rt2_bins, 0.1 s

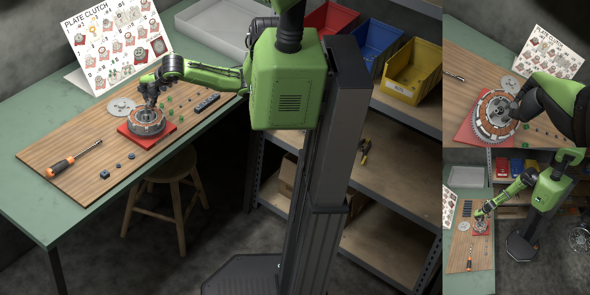R 427 -339 990, 3 3 -100, 61 -79 -1, 5, tips 15 33 125, 15 61 126, 6 44 67, -10 42 59. Base. Camera 318 1284 2317, -6 -72 -69, -100 5 4

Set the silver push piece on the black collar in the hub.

0 131 130 127 128 127 132 255 128 128 128 128 128 128 128 128 128 128 128 128 128 128 128
